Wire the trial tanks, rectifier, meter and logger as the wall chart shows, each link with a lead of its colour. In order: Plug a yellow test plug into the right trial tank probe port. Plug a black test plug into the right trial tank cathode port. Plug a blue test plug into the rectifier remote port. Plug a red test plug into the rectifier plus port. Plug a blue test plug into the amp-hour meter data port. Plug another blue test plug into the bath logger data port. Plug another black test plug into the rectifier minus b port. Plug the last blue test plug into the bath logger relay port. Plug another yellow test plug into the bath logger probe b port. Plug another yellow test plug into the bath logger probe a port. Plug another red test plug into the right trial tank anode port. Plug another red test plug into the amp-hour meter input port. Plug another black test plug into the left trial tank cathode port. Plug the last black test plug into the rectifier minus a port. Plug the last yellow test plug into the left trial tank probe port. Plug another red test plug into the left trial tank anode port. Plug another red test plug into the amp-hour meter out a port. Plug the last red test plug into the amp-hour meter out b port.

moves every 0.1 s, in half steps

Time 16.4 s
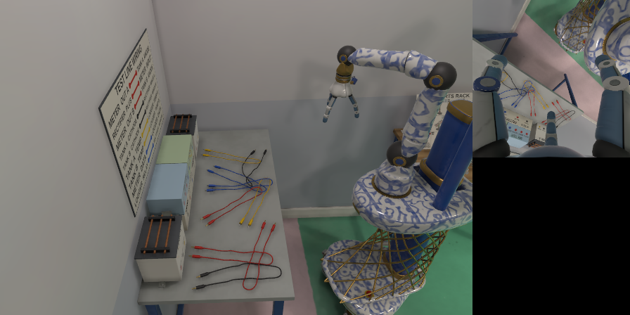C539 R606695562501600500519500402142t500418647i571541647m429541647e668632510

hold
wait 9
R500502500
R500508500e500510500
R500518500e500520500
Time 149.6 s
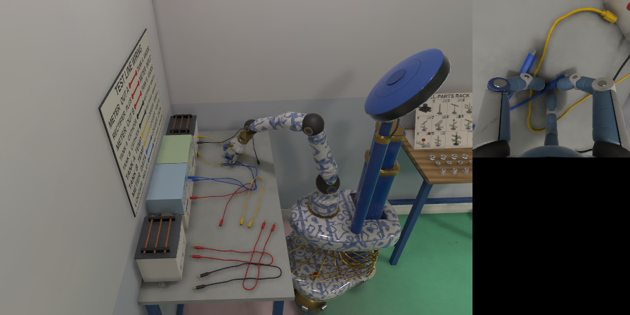C539 R487784600455588516500482598023t500480633i517509632m484510633e577699546

hold
hold
R501502502
R501506502
R499508504
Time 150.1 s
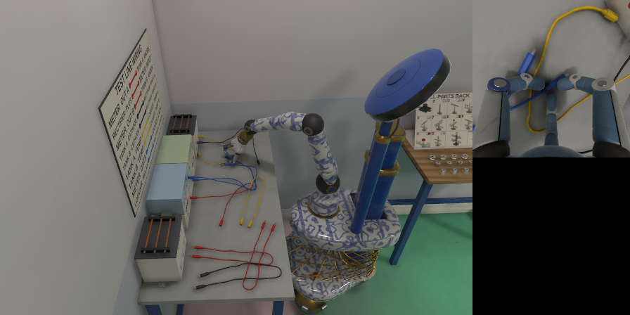C539 R487785601455588516500482598023t500480633i517509632m484510633e576699546

R499506504
R499506504
R501508504m499499500
R500500500t500501499
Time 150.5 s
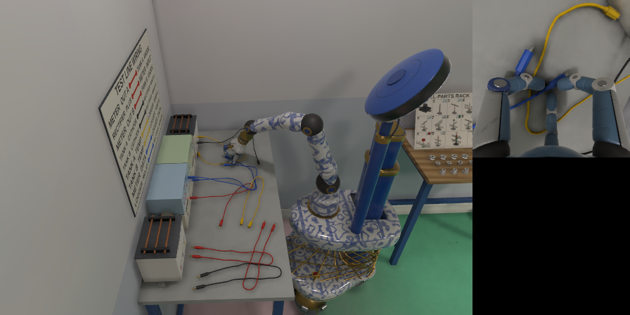C539 R487785602455588516500482598022t500480633i517509632m485510632e575700546

hold
Rm498500501
Rm498500501
hold
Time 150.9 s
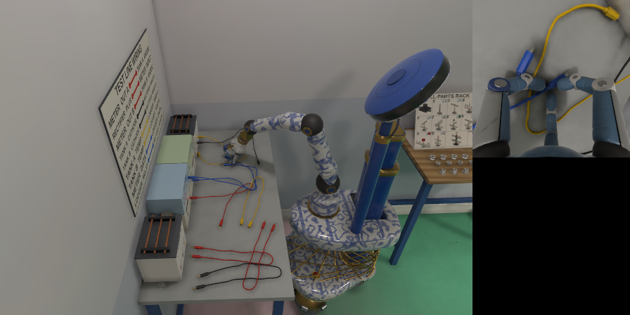C539 R487785601455588516500482598022t500481632i517509632m484510632e576700546

hold
Rt500502501i498499501m500499501
Rt500505500i496498500m504498500
R499502498i495498500
R499502498t500504500i495498500m504497500
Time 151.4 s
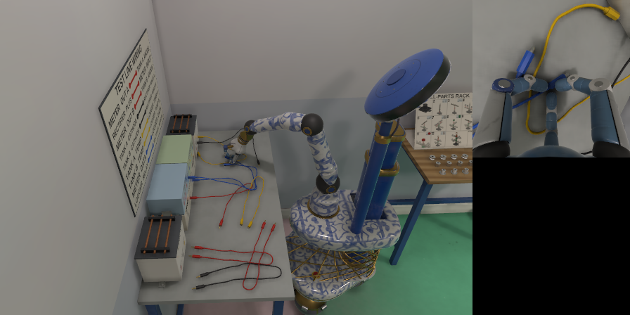C539 R487785601455588516500482598014t500485632i513508633m487508632e576700546

Rt500504500i496498500m504497500
Rt500504500i496497500m504497500
Rt500499500i496497500m504497500
Ri496497500m504497500
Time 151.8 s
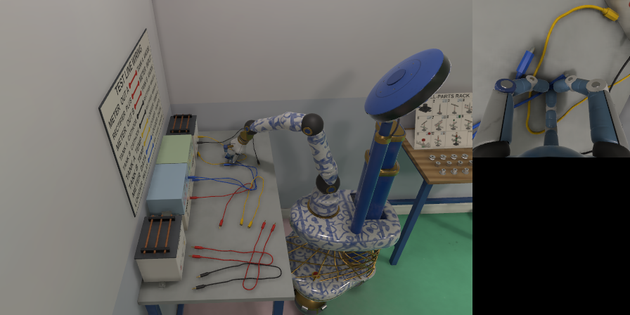C539 R487785601455588516500482598008t500487633i511506633m491505633e576699546

Ri496497500m502499500
Ri495497500m500500499
Ri494497499
hold
Ri494497499
Rt500501499i497499498m501500499
Rt500504498i493496495m505497497
Rt500507496i489494492m509495494
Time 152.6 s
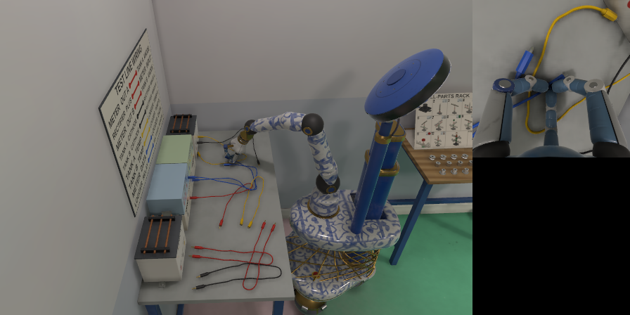C539 R487785601454588516500482598006t500487632i508505632m492505632e576699546

Ri491495494
hold
Rt500506496i493498496m508496495
Rt500506496i492498495m508495495
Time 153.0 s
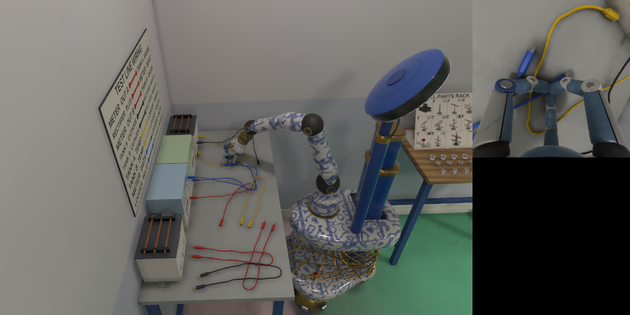C539 R487785601455588516500482598000t500489631i505501630m494503630e576699546

R499506503t500505497i493498496m507496495
R499508503t500503499i494499498m505497497
Rt500504499i493499497m506497497
Rt500504498i493498496m507496496
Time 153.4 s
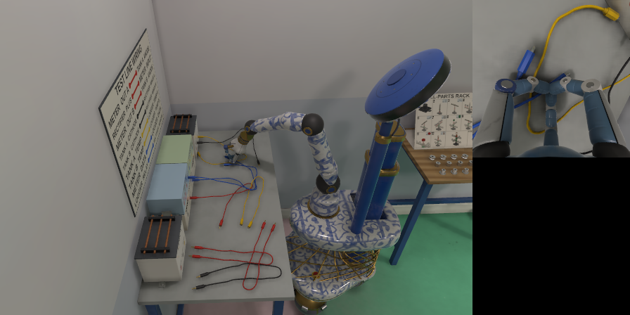C539 R487785601455588516500482598000t500490631i506501630m494503630e576699546

R498506501t500505497i492498495m508496495
R498500501i491497495m508495494
R498492501t500506497i491497494m509495494
R498482501
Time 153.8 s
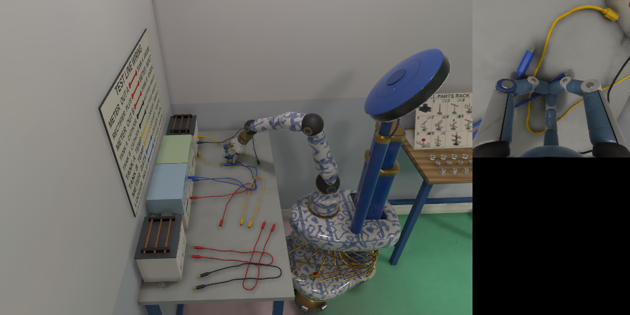C539 R487784601455588516500482598000t500490631i506501630m494503631e576699546

R500474500t500499502i500502502m500500502
R500474500t500503502i498501502m502499502
R501478502t500504501
Rt500506499
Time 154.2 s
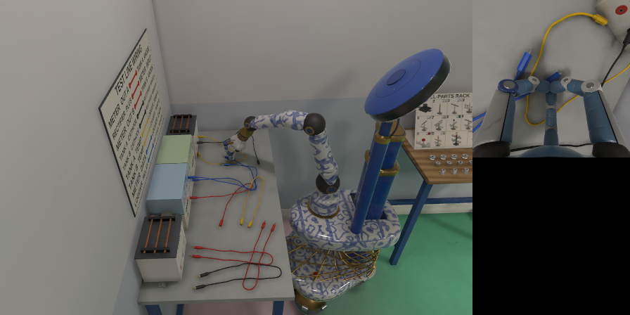C539 R487779601455588516500482598000t500491634i506503633m493504634e578699546

Rt500503497i496499497m505497496
R500500500t500506495i492496494m509495493
R503498497502502499500t500504496i494497495m507496494
R508496493504506501500t500497498i501501498m499501497
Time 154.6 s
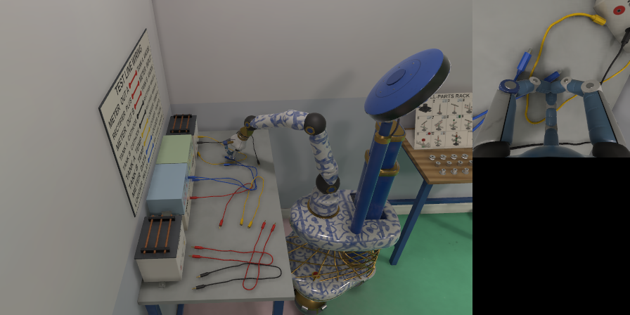C539 R488779601455588517500481598000t500492633i506503633m494503634e579699546

R513494489506510500500t500490501i509506500m491505499
R519492486509512501500t500489501i511507500m489506499
R517492486509510501500t500492500m491505501
R512494490506508500500t500497499
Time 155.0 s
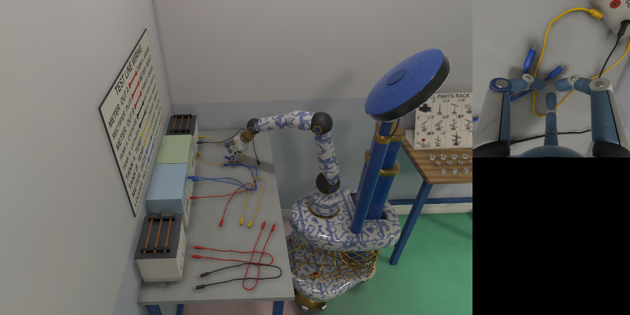C539 R491777599456586525508476597020t500481633i515508632m485509632e585697544

hold
hold
R500500500
hold
hold
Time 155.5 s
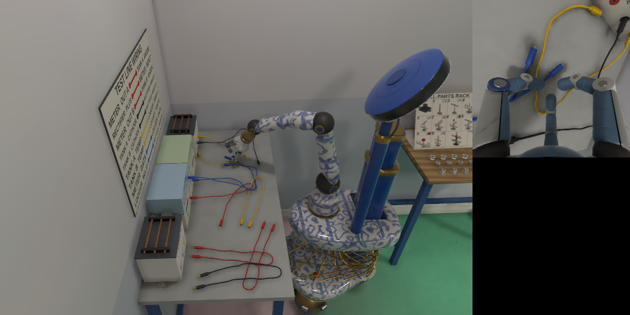C539 R492777598456586527510474596023t500480632i517510632m483510633e586697544

R494504502498496501500
R487512504497492503500
R481520506495488504500
R480522509493486504500
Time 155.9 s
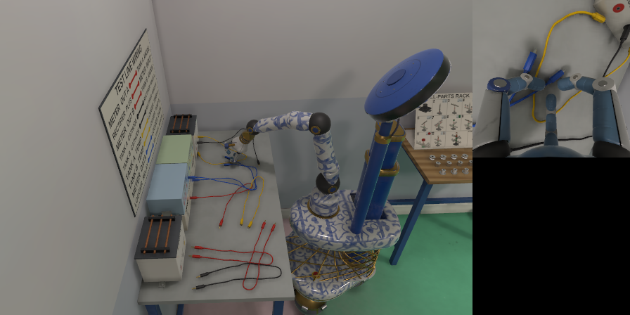C539 R488780599453586522504477597023t500481632i517510632m483510633e583697545

R486524509494490502500
R495522510496496501500
hold
R501502502
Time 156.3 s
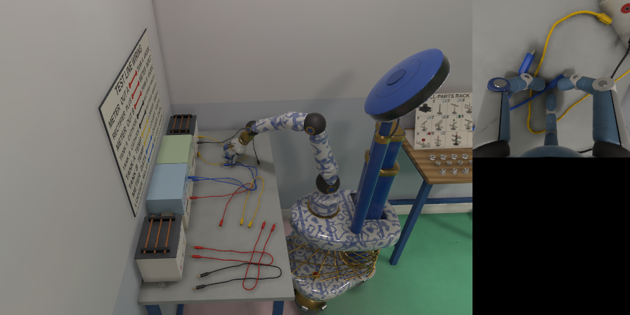C539 R487784601452586518501480598023t500481632i517510632m483510633e578699546

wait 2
R500502500
R501506502
R501506504
R501506504
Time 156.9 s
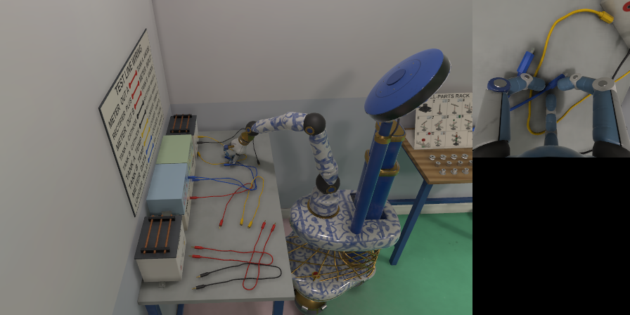C539 R487785601452586518501480598023t500481632i517510632m483510633e578699546

R501508504
R499508504
R497498499
hold
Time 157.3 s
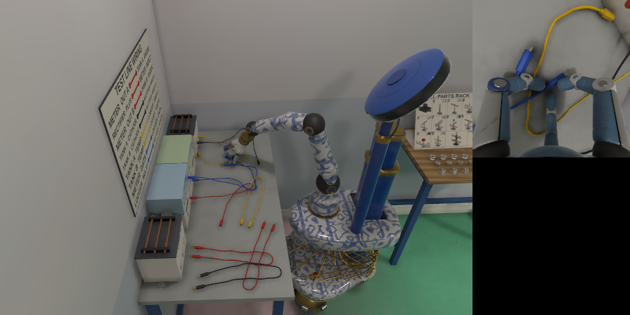C539 R487785601452586518501480598022t500481632i517510632m485509632e578699546

hold
hold
hold
hold
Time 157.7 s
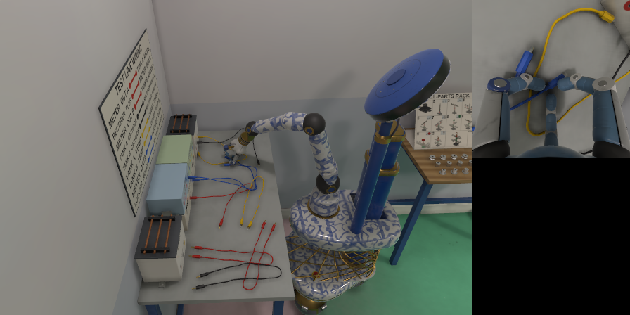C539 R487785601452586518501480598023t500481632i517510632m484509633e578699546

Rt500505500i496498500m504498500
hold
R500502500t500505500i496498500m504497500
Rt500504500i496498500m504497500
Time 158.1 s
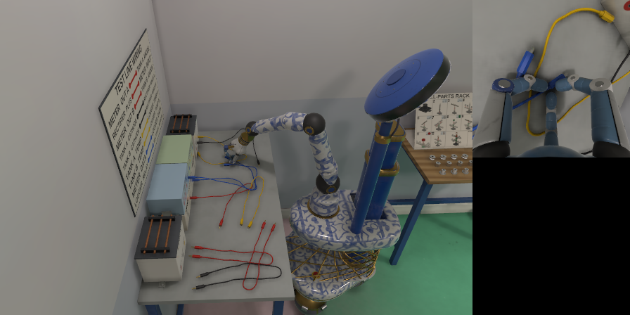C539 R487785601452586518501480598014t500485632i514508632m487508633e578699546

Rt500504500i496498500m504497500
Rt500504500i496498500m504497500
Rt500504500i496497500m505498500
Rt500500499i499499499m501500499
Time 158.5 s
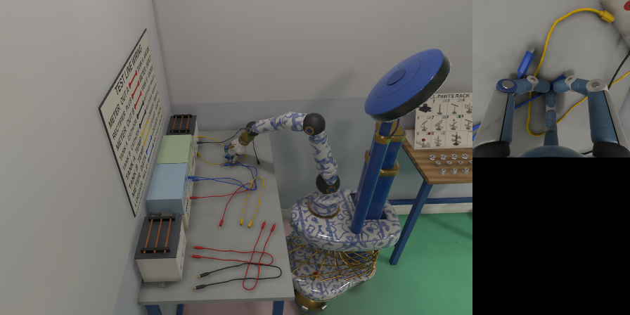C539 R487785601452586518501480598007t500489633i510506633m490505634e578699546

R500500500t500503497i496498497m505497496
Rm505497495
Rt500505497i496498498m506496495
R500502500m507495495
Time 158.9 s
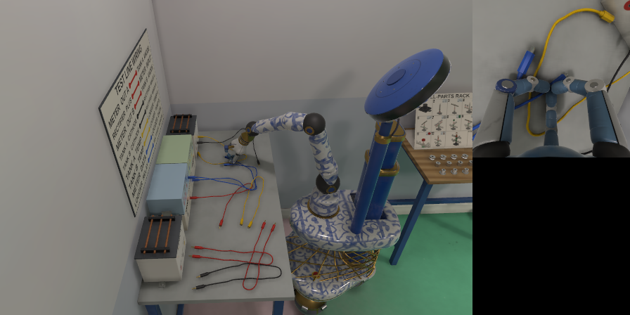C539 R487785601452586518501480598005t500489633i508505631m491506633e578699546

R500504500t500506496m508494494
R500504500t500506496i498499500m508494493
R500504500i496498498
Rt500506496i495497497m508495494
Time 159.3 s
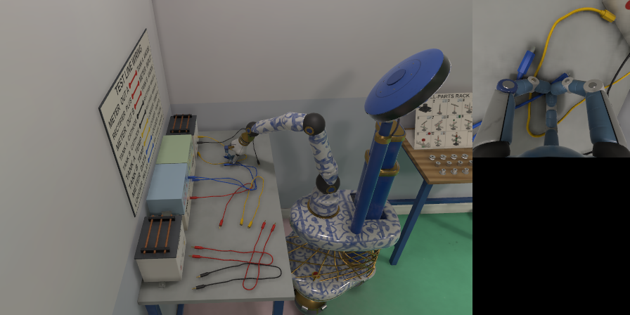C539 R487785601452586518501480598001t500490632i506503630m492505632e577699546

R500502500t500507496i494497497m509494493
R500500500t500507495i494497496m510494492
R500494500t500508495i493496496m511493492
R500488500i493496495
R500482500t500506496i496498497m508495494
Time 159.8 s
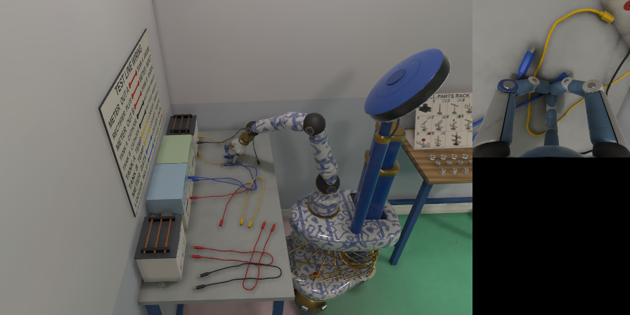C539 R487784601452586518501480598000t500491632i506503630m493505633e578699546

R500478500t500506496i495498497m508494494
R500474500
R498472501
R500480500
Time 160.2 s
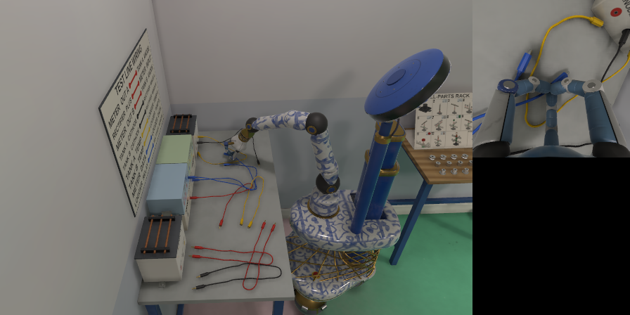C539 R487779601452586518501480598001t500491633i506503630m493505633e580698546

R500492500
hold
hold
hold
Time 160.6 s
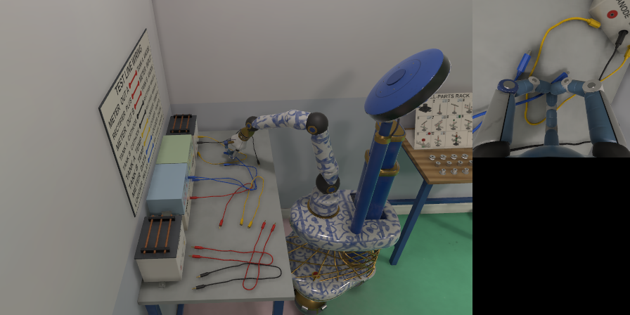C539 R487778601452586518501480598001t500491633i506503630m493505633e580698546

R498484492501498502500t500508495i493496495m510493492
R493468479503494501500
R485458454503486501500
R476456430503480503500m511493491
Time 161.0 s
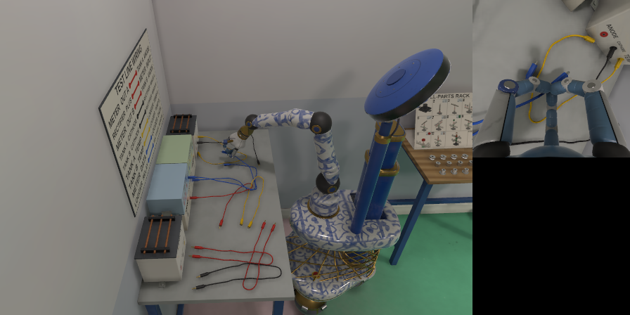C539 R485771594449585516494478597000t500491633i506503630m493505633e584697545

R471460415504476505500
R469466409504474505500
R468468407504474505500
R468468407504474507500
